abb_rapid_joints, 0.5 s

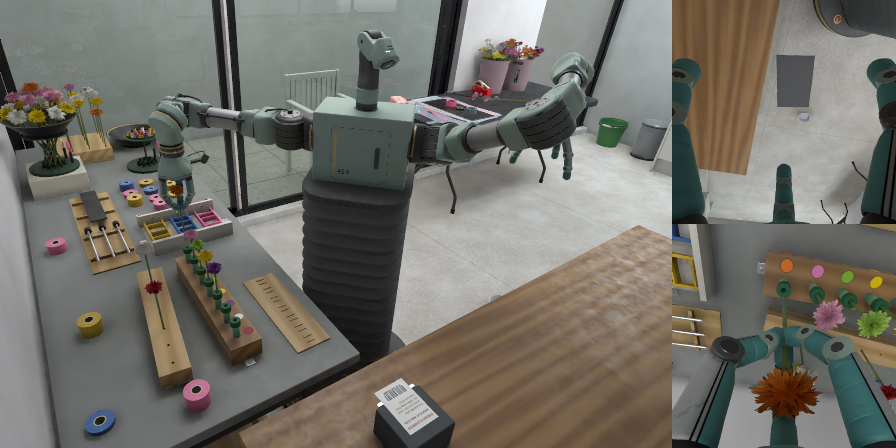R joints 83 97 -69 127 143 -126 50, 276 -471 251, 0 -1 -100, 91 42 0, 0, tips 0 -5 146, 6 3 146, -9 5 147. L joints 119 28 46 124 11 120 64, 47 502 406, 0 0 -100, 0 -100 0, 142, tips 0 82 147, 71 -41 147, -71 -41 147. Torso joints 394. Base. Camera 1271 154 858, -85 -15 -51, -20 98 4
T_ROB_R: MoveAbsJ [82.8,97.1,-68.6,126.7,143.3,-125.8,49.9], vmax, fine, tool0;
T_ROB_R: g_MoveTo 0.0;
T_ROB_R: Set_thumb [0.0,-5.1,145.9];
T_ROB_R: Set_index [5.6,2.8,146.2];
T_ROB_R: Set_middle [-9.3,5.1,146.6];
T_ROB_L: MoveAbsJ [119.1,28.3,45.8,123.9,11.3,120.5,64.0], vmax, fine, tool0;
T_ROB_L: g_MoveTo 142.1;
T_ROB_L: Set_thumb [0.0,82.0,146.6];
T_ROB_L: Set_index [71.1,-41.0,146.5];
T_ROB_L: Set_middle [-71.1,-41.0,146.5];
Set_torso [393.9];
Set_base [0.0,0.0,0.0];

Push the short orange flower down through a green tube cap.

T_ROB_R: MoveAbsJ [80.3,98.5,-77.1,127.5,129.9,-111.7,40.5], vmax, fine, tool0;
T_ROB_R: Set_thumb [0.0,2.6,141.4];
T_ROB_R: Set_index [-4.3,-1.5,140.2];
T_ROB_R: Set_middle [2.1,-1.1,139.9];
Set_base [-0.1,0.1,0.0];
